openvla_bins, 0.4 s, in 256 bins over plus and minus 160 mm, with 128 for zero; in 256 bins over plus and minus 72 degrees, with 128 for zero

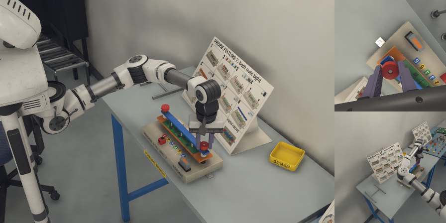R 127 116 1462, 0 80 61, -100 0 -1, 30. Base. Camera 1097, 0 -79 -61

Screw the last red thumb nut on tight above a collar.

128 128 128 128 199 183 1 128 128 128
